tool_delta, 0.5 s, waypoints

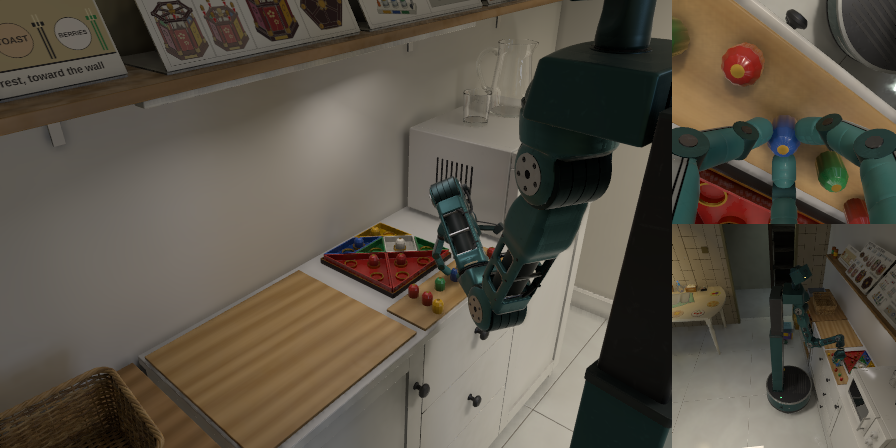R 264 730 1112, 0 100 0, -62 0 -78, 20, tips 0 -18 152, 16 9 152, -16 9 152. Base. Camera 1568, -2 47 88, 100 4 0

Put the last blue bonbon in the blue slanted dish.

R420512450499501470485t500508496i488494494m511494494
